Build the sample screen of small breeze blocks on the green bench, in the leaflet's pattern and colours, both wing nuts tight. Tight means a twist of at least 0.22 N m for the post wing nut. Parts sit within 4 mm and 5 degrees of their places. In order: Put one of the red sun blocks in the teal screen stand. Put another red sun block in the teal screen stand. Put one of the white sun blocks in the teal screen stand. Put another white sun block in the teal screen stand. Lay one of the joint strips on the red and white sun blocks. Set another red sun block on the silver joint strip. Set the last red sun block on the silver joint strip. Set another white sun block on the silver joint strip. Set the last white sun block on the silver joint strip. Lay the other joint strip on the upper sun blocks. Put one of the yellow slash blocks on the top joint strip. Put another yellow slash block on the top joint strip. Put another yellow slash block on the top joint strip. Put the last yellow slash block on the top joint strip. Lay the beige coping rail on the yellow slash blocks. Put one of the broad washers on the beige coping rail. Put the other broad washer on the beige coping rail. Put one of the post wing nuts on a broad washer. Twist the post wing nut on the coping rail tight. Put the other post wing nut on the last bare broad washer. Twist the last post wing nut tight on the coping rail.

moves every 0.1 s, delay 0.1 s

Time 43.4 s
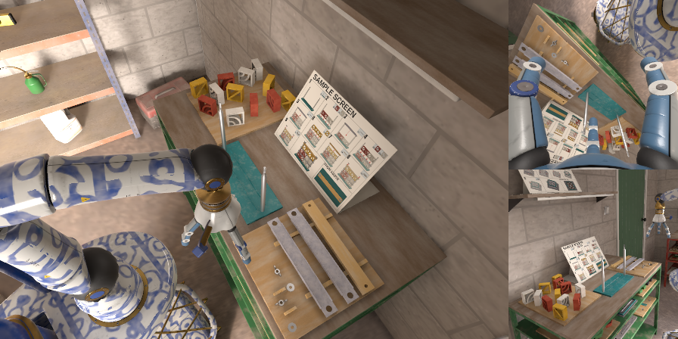C554 R482666330500600501430499572142t500418647i571541647m429541647e406592304

hold
R500497500
R500491500e500491500
R500483500e500482500
R500478500e500478500
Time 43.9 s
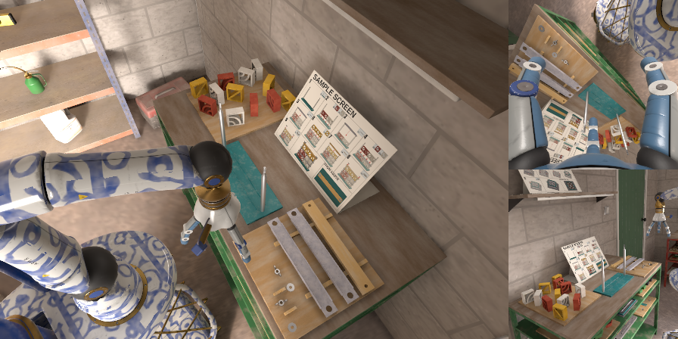C554 R482663330500600501430499572142t500418647i571541647m429541647e406591304

R500474500e500479500
R500475500e500480500
R500479500e500480500
R500481500e500480500
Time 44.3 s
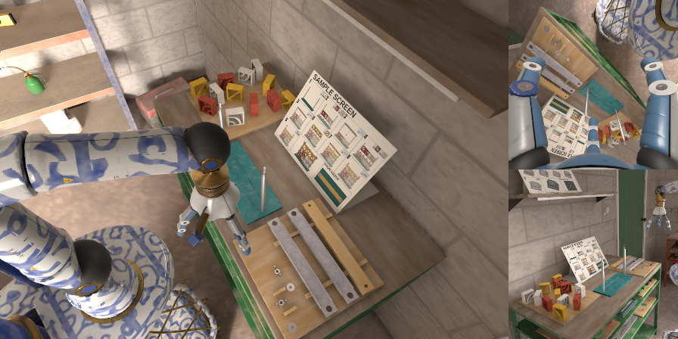C554 R482652330500600501430499572142t500418647i571541647m429541647e406581304

R500481500e500480500
R500484500e501480500
R500492500e501485500
hold
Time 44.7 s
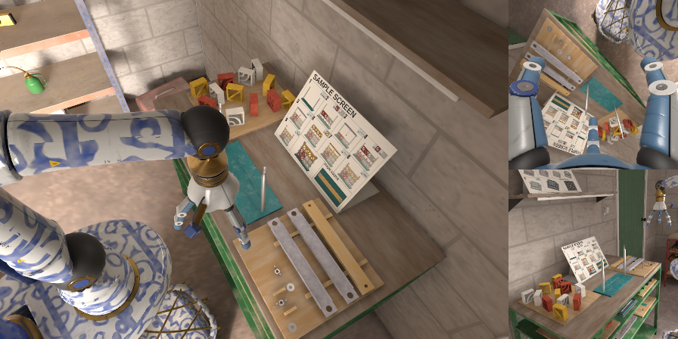C554 R482645330500600501430499572142t500418647i571541647m429541647e406572304

hold
hold
hold
hold
R503502504500501500500
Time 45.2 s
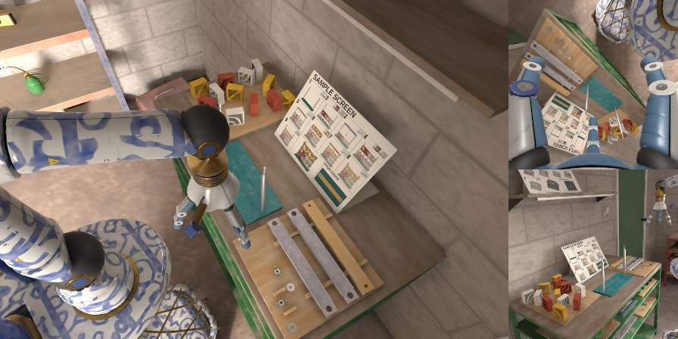C554 R482645330500600501430499572142t500418647i571541647m429541647e406571304

R512509517500504499500
R522521536500507498500
R527531551502509498500
R524534553503510499500
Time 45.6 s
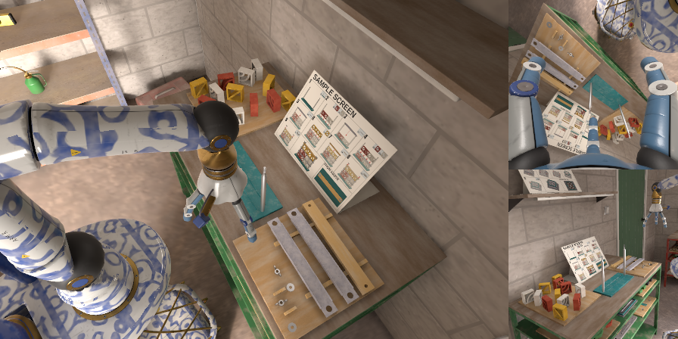C554 R487649338501600500435500576142t500418647i571541647m429541647e413571308

R516528541503508499500
R507514521503504499500
R501504506
hold
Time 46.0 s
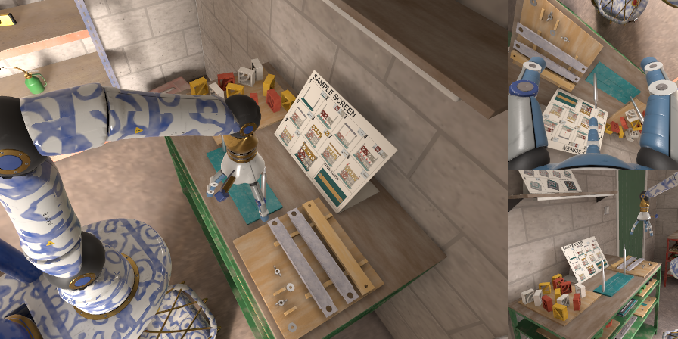C554 R495661355501600503444498582142t500418647i571541647m429541647e425572318

hold
R500500501500501500500
R504505508501502500500
R509512517501503499500
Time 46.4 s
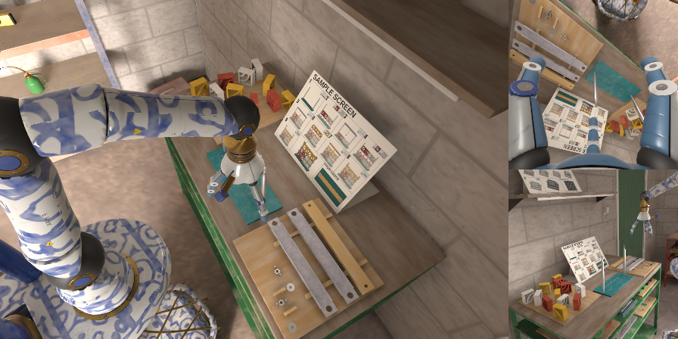C554 R494661355502600504444498583142t500418647i571541647m429541647e425572317

R514519528501506499500
R519523538502508499500
R523525546502509498500
R525525551502509497500
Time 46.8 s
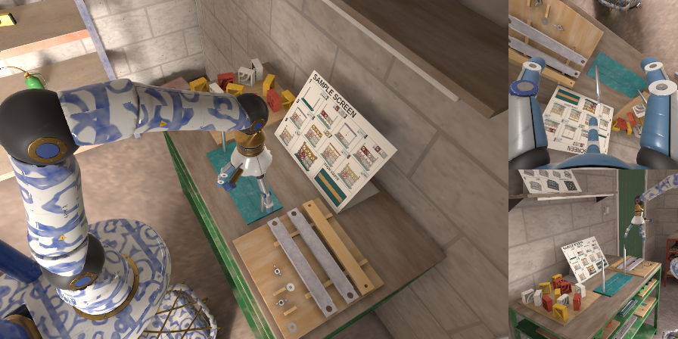C554 R500668367503600505451497587142t500418647i571541647m429541647e434575325

R526524553503509497500
R526524554503510497500
R526524553503510498500
R526524553503510498500
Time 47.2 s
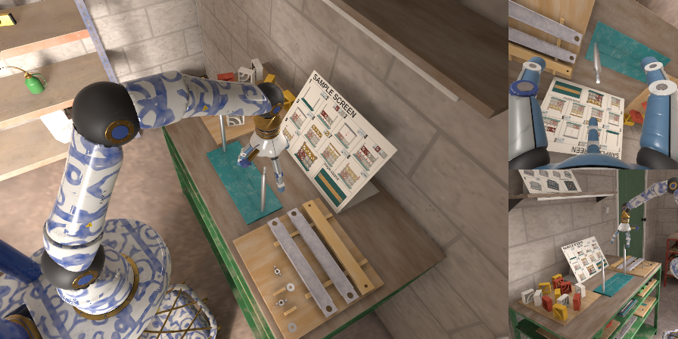C554 R512679390506600507465496593142t500418647i571541647m429541647e447586341

R526526553503510497500
R525528551503510496500
R522536546503510497500
R519542539503510497500
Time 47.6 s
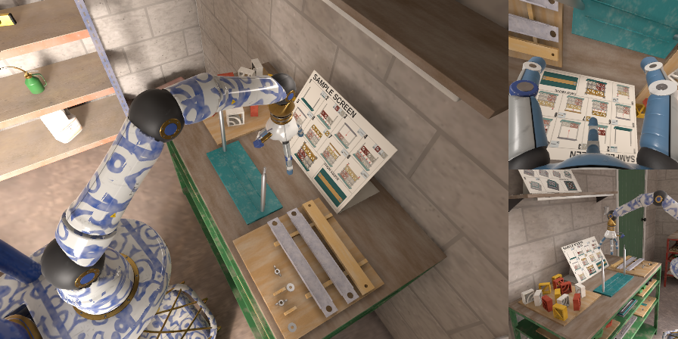C554 R523691413510599508479494598142t500418647i571541647m429541647e458604358

R515542531503509497500
R511538522502507497500
R508528515502505498500
R505517510502503498500
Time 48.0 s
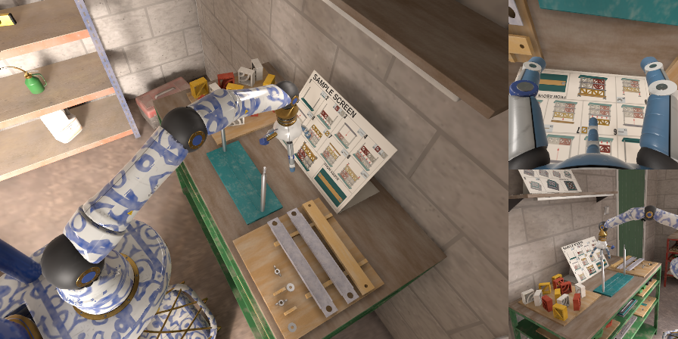C554 R529709427513599509493492599142t500418647i571541647m429541647e464625368

R502507504
hold
hold
R500500500
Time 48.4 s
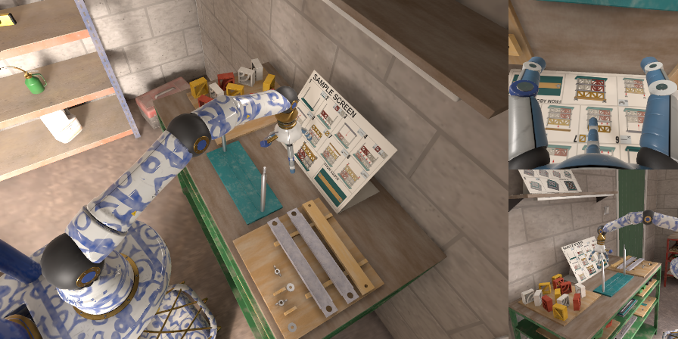C554 R531713430515598510495491599142t500418647i571541647m429541647e465630369

hold
R500500500
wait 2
R497489502t500505500i495497500m505497500
R494476504501500498500t500511500i490495500m510495500
R491463505502501497500t500511500i490494500m510494500
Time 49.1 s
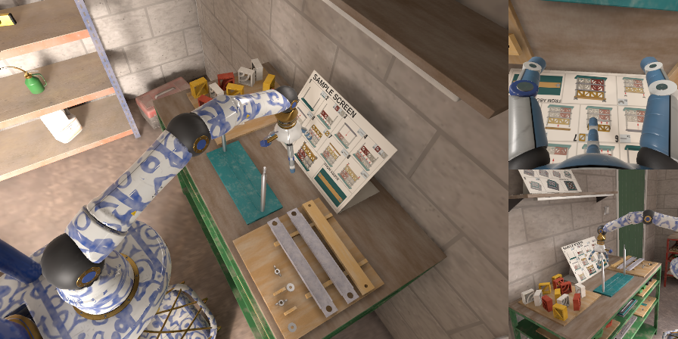C554 R530712430515598510495491599142t500419647i570540647m430540647e464629369

R489453507502501497500t500509500i491495500m509495500
R487445508502500496500t500507500i491495500m509495500
R485440509502501495500t500506500i491495500m509495500
R484438509503501495500t500505500i497498500m503498500
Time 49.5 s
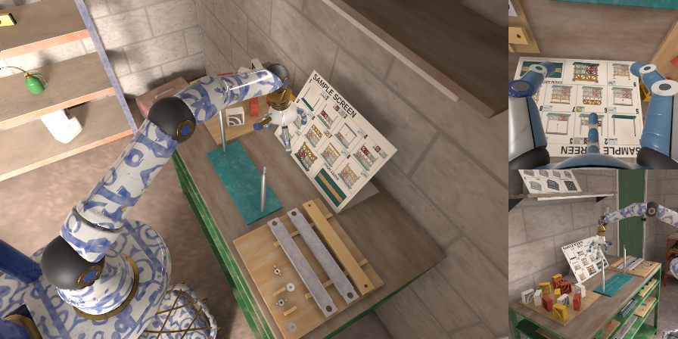C554 R526692433521597513495487599117t500433647i557533647m443533647e457615368

R484440510503501496500t500506500i497498500m503498500
R479443513502501496500t500498500i496498500m504498500e477482499
R471449519502501495500t500508501i483490499m517490499
R460465526503500494500t500501500i499499500m501499500
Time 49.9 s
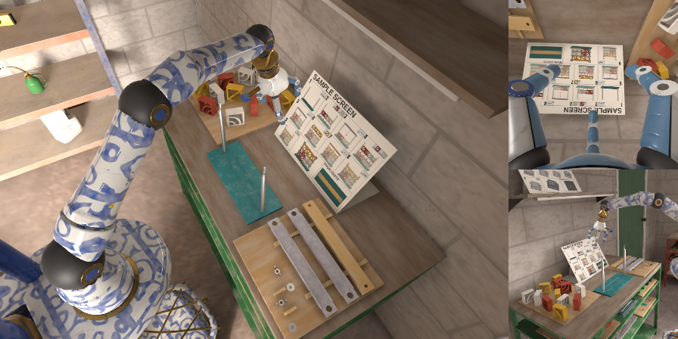C554 R518665438528594517496483598104t500438647i551530647m449530647e447604366

R452482530503500494500t500504500i499499500m501499500
R447492533503501495500t500500499i507504500m493504500
R446498535503501496500
R447500535503501495500
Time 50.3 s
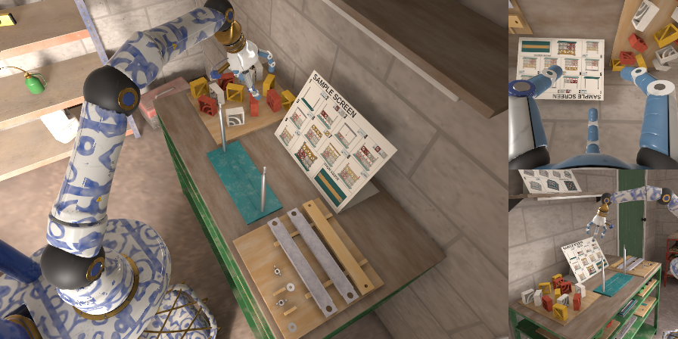C554 R498655451536591521495479598095t500442647i547527647m453527647e433598368

R447500534503500495500
R445500534503500495500
R446501534503501495500
R446504535503501495500
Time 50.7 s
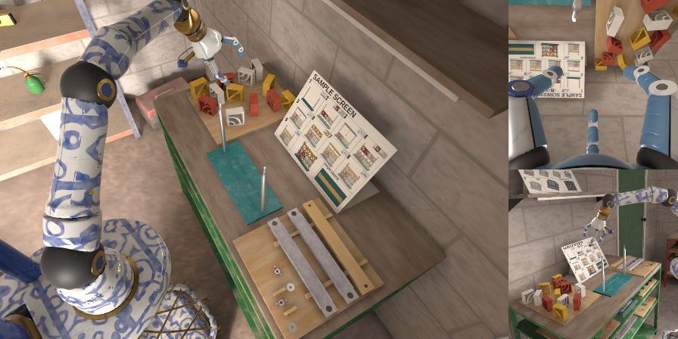C554 R474655466543587525494475597099t500442647i550529647m450529647e420601374

R447509534503500495500
R453523530503500495500
R459538526503500495500
R467548521503500495500
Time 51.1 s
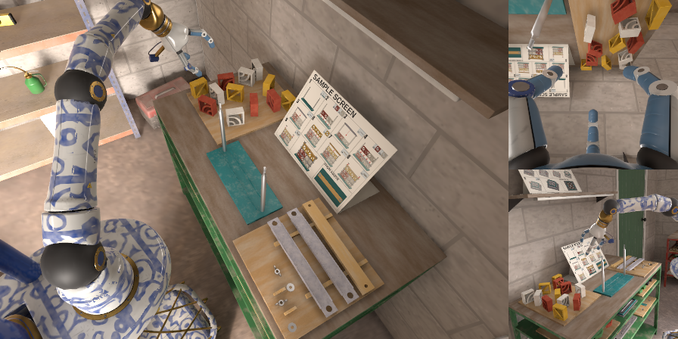C554 R451660480550582527494472596099t500442647i550529647m450529647e409613383

R474553516503500495500
R480549513503500496500
R484541510503500497500
R489529507502500497500
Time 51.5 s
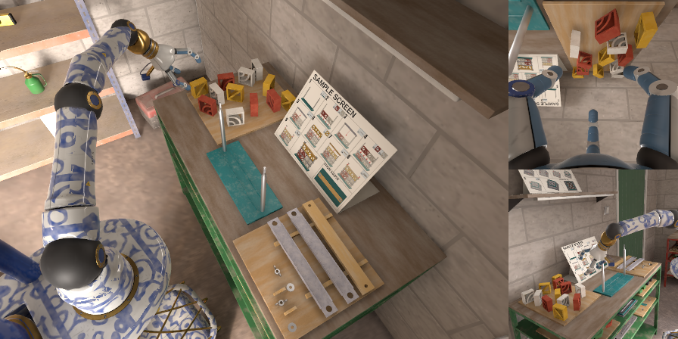C554 R439682488556577530492469595099t500442647i550529647m450529647e400627388

R492518504
R497508502
R500502500
hold
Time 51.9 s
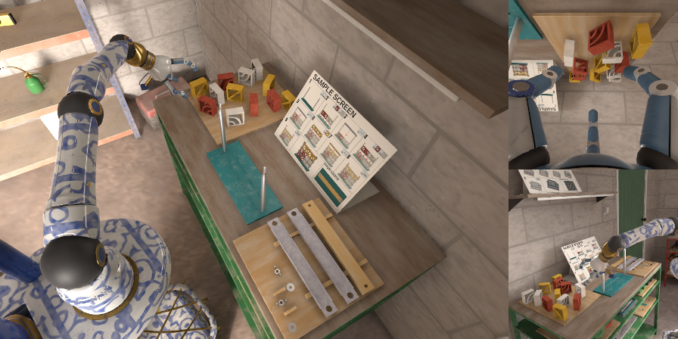C554 R435691490558575531492468594099t500442647i550529647m450529647e398634390

R500499500
hold
hold
hold
B501503499
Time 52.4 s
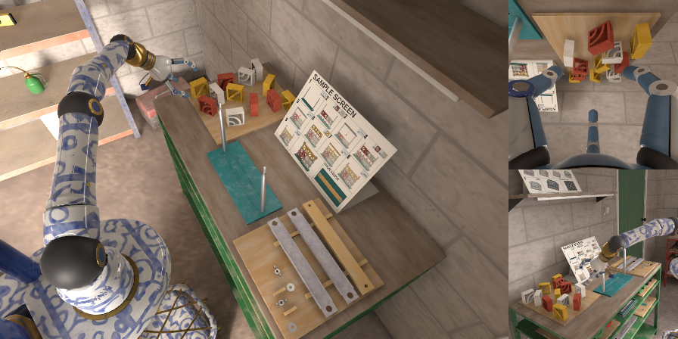C554 R435691490558575531492468594099t500442647i550529647m450529647e398634390

B502509497
B504515495
B506521492
B508527490
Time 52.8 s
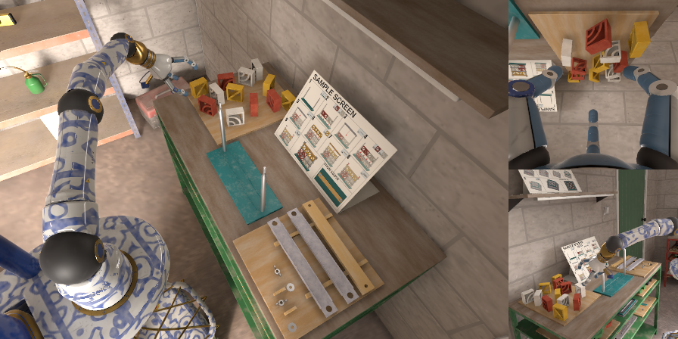C554 R435691493558575531492467594099t500442647i550529647m450529647e397634393

B509532489
B511537487
B512542485
B513546484
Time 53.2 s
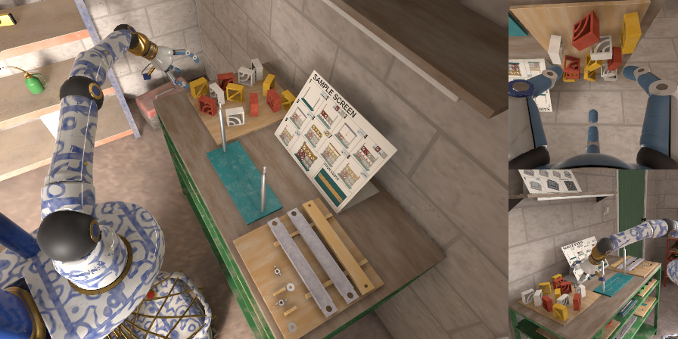C554 R435691505559575529496467594099t500442647i550529647m450529647e394634406

B514549482
B515552481
B516553481
B516555481
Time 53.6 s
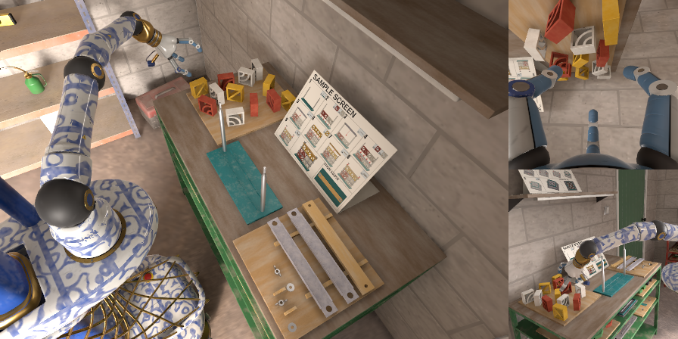C554 R436691523561575525501468595099t500442647i550529647m450529647e389634426

B516555481
B516554481
B516553481
B515552481
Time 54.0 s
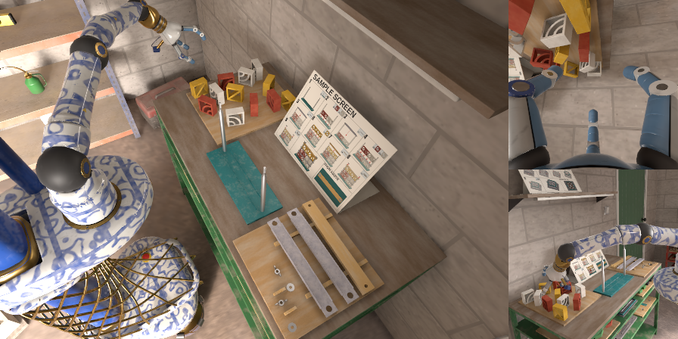C554 R438691543562575522506468594099t500442647i550529647m450529647e386634450

B514550482
B513546484
B513542485
B511537487
